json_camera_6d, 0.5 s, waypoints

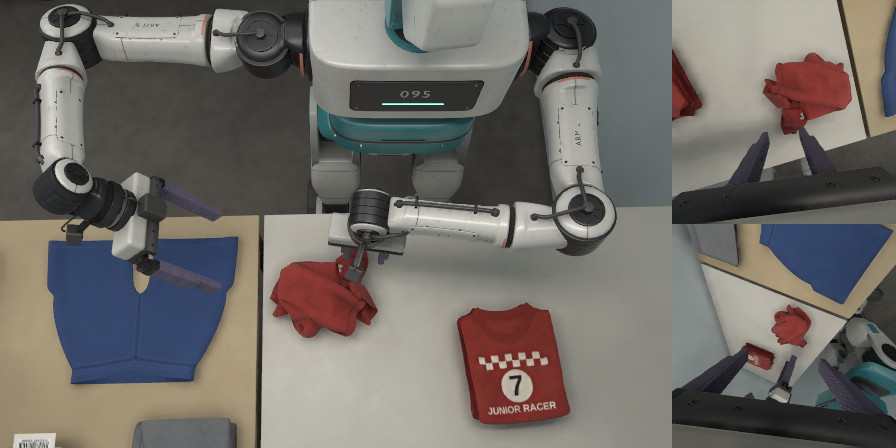R -206 41 1001, 65 36 67, -10 -84 54, 128. L 55 59 1159, 1 29 96, -99 -14 5, 54. Base. Camera 1246, -1 -29 -96
{"right": {"position": [-0.206, 0.041, 1.001], "rotation": [-0.755, 0.418, 0.505, -0.100, -0.835, 0.541], "gripper": 0.128}, "left": {"position": [0.055, 0.059, 1.159], "rotation": [-0.150, 0.946, -0.288, -0.989, -0.141, 0.052], "gripper": 0.054}, "base": [0.000, 0.000, 0.000]}

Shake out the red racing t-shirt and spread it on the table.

{"right": {"position": [-0.206, 0.041, 1.001], "rotation": [-0.755, 0.418, 0.505, -0.100, -0.835, 0.541], "gripper": 0.128}, "left": {"position": [0.053, 0.080, 1.227], "rotation": [-0.149, 0.945, -0.290, -0.989, -0.141, 0.051], "gripper": 0.049}, "base": [0.000, 0.000, 0.000]}
